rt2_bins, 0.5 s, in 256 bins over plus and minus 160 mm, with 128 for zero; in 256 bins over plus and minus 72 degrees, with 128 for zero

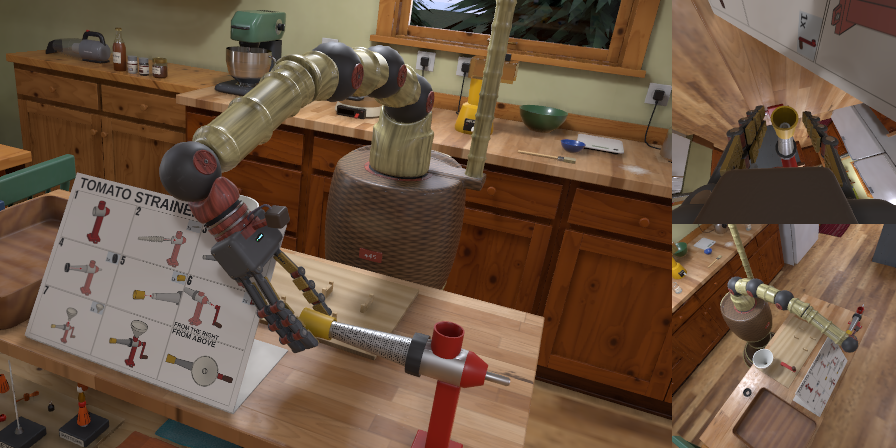R 826 93 161, -16 63 -76, -98 0 21, 60. Base. Camera 1537 370 641, -87 -31 -39, -37 93 9

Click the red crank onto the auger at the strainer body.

0 134 110 167 125 118 131 167 128 128 128
